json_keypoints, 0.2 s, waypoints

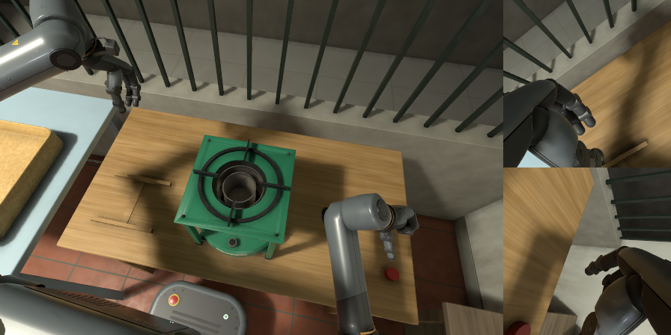R 450 -540 843, -37 -60 -71, 90 -42 -11, 71, tips 17 -13 122, 29 105 124, 6 43 75, -13 40 67. L 539 208 1029, -42 -10 -90, -90 -8 42, 29, tips 17 -24 124, 26 -69 125, 6 -69 125, -13 -40 66. Base. Camera 180 -206 1520, 48 12 -87, 27 -96 1
{"right": {"points": [494.6, -467.9, 928.3, 409.6, -520.7, 848.0, 491.3, -558.5, 837.6], "thumb": [16.6, -12.9, 121.8], "index": [29.0, 105.0, 123.7], "middle": [5.6, 43.4, 75.1], "ring": [-13.1, 40.1, 67.1]}, "left": {"points": [589.1, 220.1, 1137.9, 517.2, 206.4, 1039.7, 561.0, 210.4, 1019.1], "thumb": [17.0, -24.3, 123.5], "index": [25.6, -69.4, 125.0], "middle": [5.6, -69.2, 124.6], "ring": [-13.1, -40.0, 66.3]}, "base": [0.0, 0.0, 0.000]}

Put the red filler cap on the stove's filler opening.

{"right": {"points": [467.8, -480.9, 931.3, 383.3, -535.1, 851.4, 461.2, -581.1, 851.5], "thumb": [16.6, -13.2, 122.1], "index": [28.7, 105.1, 123.6], "middle": [5.6, 43.0, 75.6], "ring": [-13.0, 40.1, 67.0]}, "left": {"points": [589.1, 220.0, 1137.8, 517.3, 206.4, 1039.7, 561.1, 210.4, 1019.0], "thumb": [16.8, -24.3, 124.3], "index": [25.9, -69.3, 125.0], "middle": [5.6, -69.6, 124.8], "ring": [-13.3, -40.0, 66.0]}}
